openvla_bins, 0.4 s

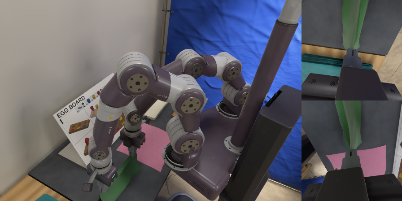R -79 225 949, -5 80 60, -87 -33 36, 2. L -173 321 807, -7 80 59, 87 33 -35, 2. Base. Camera 864, 5 -80 -59

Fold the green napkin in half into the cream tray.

153 82 156 129 127 129 15 153 82 156 128 128 130 14 128 128 128
